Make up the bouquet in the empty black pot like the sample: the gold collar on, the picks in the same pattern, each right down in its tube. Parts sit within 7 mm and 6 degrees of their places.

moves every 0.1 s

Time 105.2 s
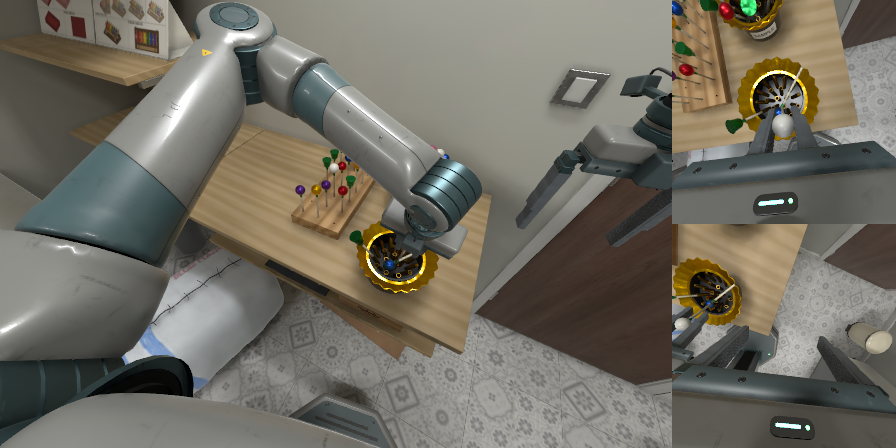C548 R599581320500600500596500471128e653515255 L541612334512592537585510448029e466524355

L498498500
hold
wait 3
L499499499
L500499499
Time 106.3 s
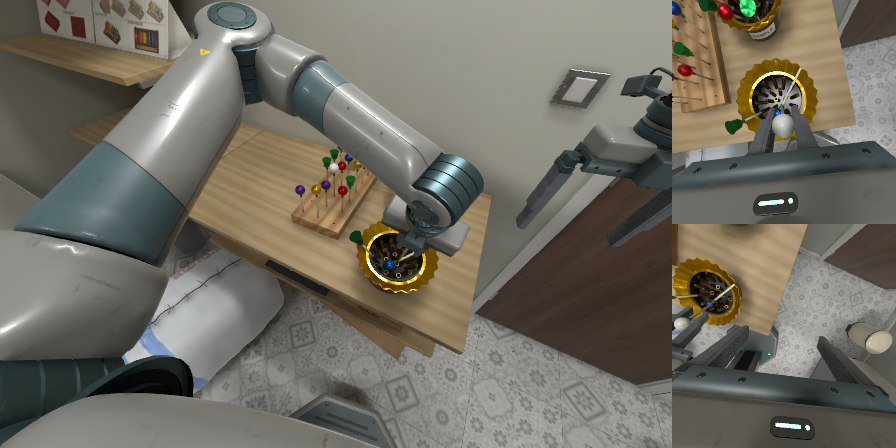C548 R599581320500600500596500471128e653515254 L542611334512593536585509448029e466524355

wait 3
L498500499
hold
hold
L498502500
L498506501
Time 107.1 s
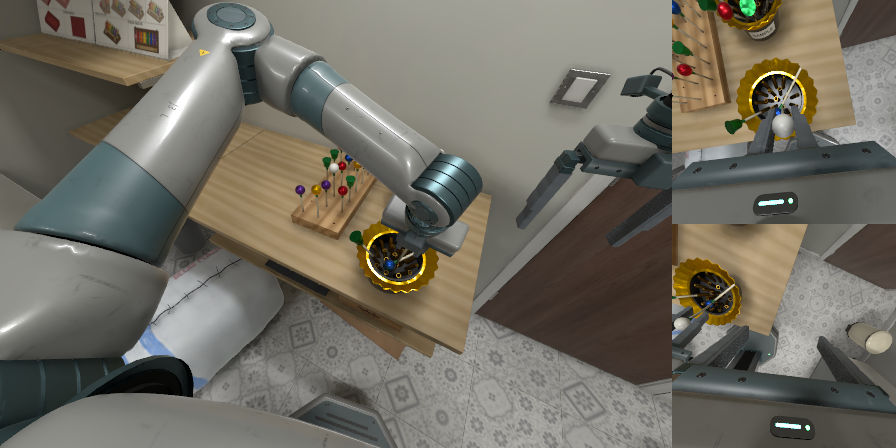C548 R599581320500600500596500471128e653515254 L541612334512593536585509448029e465524355

L499510502
L499514503e501508502
L499519504
L498523505
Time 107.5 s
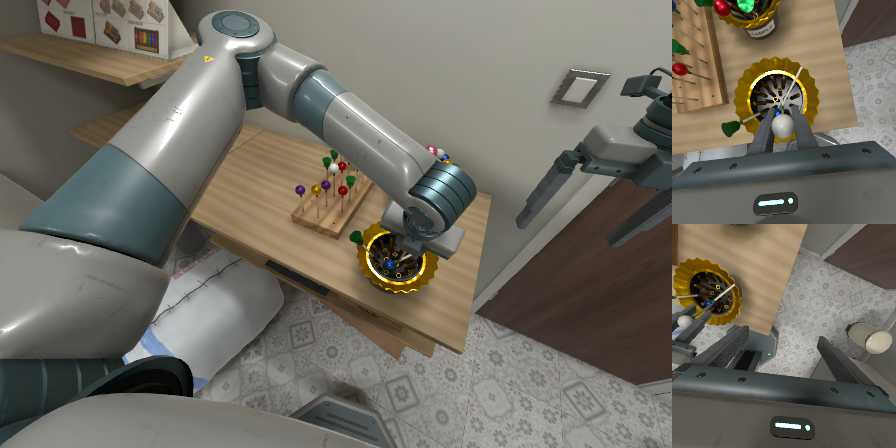C548 R599581320500600500596500471128e653515254 L542615335513593536585508448029e466526355

L497527506
L498524506
L498518505
hold
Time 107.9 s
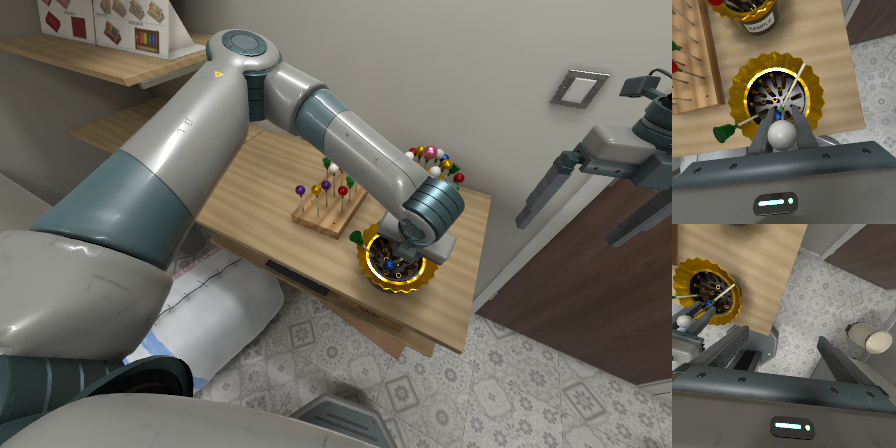C548 R599581320500600500596500471128e653515255 L541623337512593536585509448029e466532357

hold
hold
hold
hold
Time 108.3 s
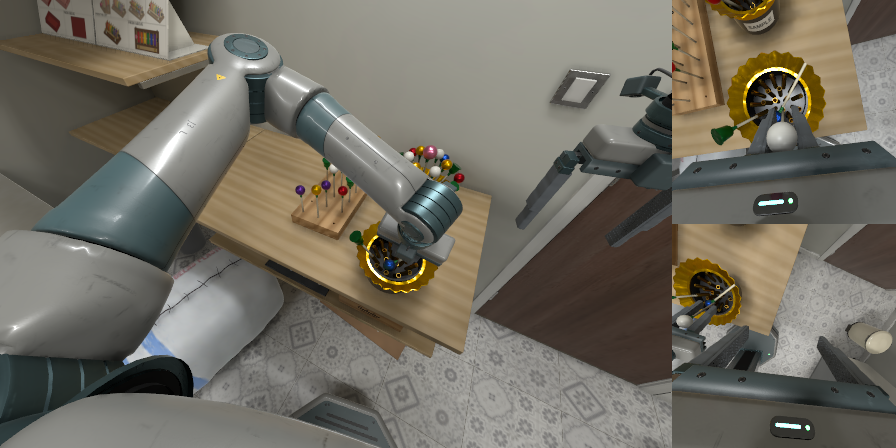C548 R599581320500600500596500471128e653515254 L541624337512593536585509448029e466533357

L498489497
L498477495500502500500
L496469496498507499500
L493471500497514498500
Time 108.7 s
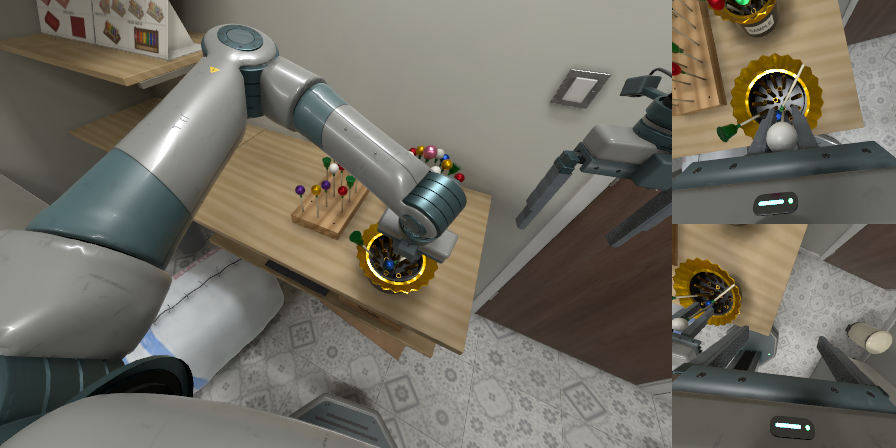C548 R599581320500600500596500471128e653515254 L541620336513593535584509447029e464529356

L490479506496519497500
L488485511495521496500e449495504
L488491514495521496500e448501504
L488494515495521496500
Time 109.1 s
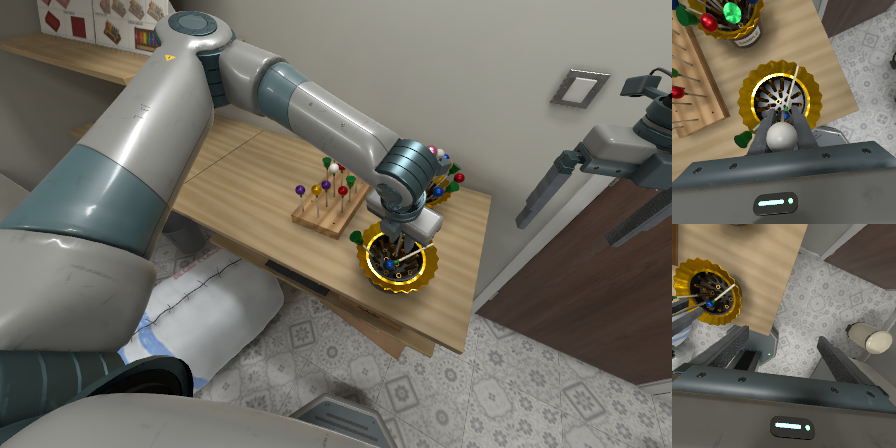C548 R599581320500600500596500471128e653515254 L538613339523594526570502428029e449526357

L489497514495521497500
L489499515495521497500
L489500515495521497500
L489502515495521496500
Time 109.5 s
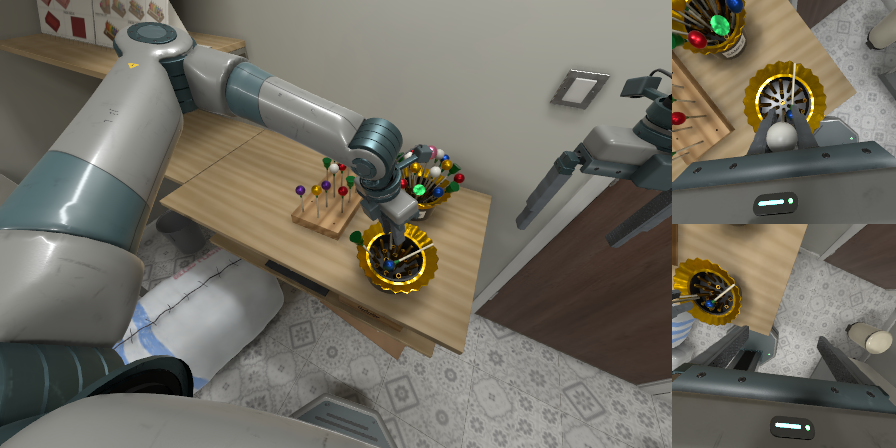C548 R599581320500600500596500471128e653515254 L535613345531594513550495414029e434530358

L490504515495521496500
L491506514495521496500
L492509514496521496500
L494513513496521496500
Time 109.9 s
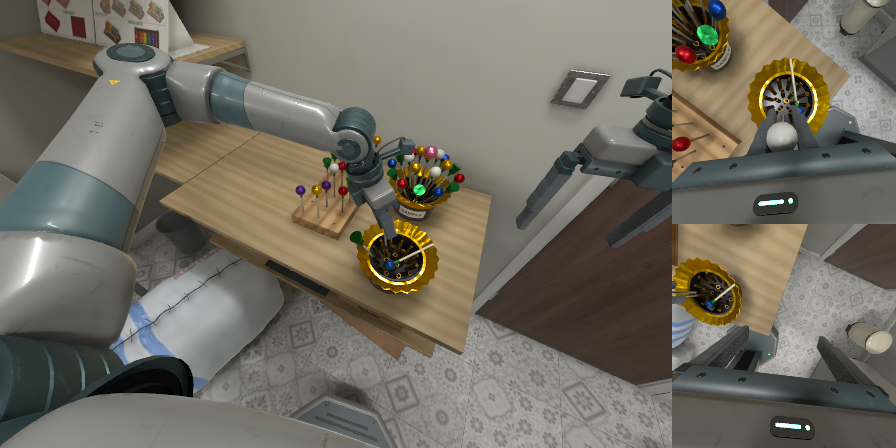C548 R599581320500600500596500471128e654515254 L532615350537593499528488405029e424536357

L497518509496518497500e493522501
L499521505497515498500
L500516501
hold
